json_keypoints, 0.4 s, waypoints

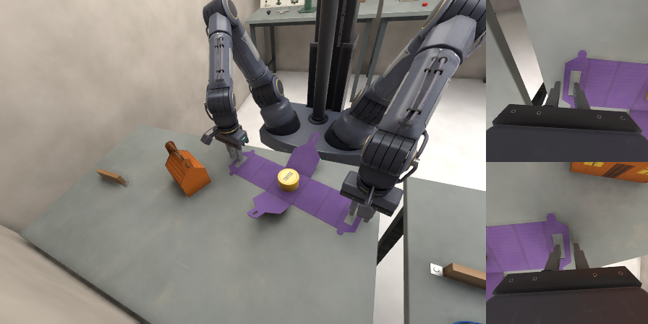R 405 -169 23, -1 0 -100, -16 -99 0, 25. L 470 248 24, 0 0 -100, -15 -99 0, 25. Base. Camera 825 202 570, -53 -44 -72, -49 86 -16
{"right": {"points": [405.3, -168.9, 143.3, 408.3, -146.9, 23.3, 401.0, -190.9, 23.3]}, "left": {"points": [470.5, 248.1, 143.9, 467.0, 226.0, 23.9, 473.9, 270.2, 23.9]}, "base": [0.0, 0.0, 0.000]}

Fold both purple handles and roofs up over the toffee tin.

{"right": {"points": [404.4, -168.7, 131.0, 406.9, -152.3, 11.0, 401.6, -185.6, 11.1]}, "left": {"points": [470.1, 247.8, 131.6, 467.6, 232.5, 11.6, 472.4, 263.1, 11.6]}, "base": [0.0, -0.1, 0.000]}
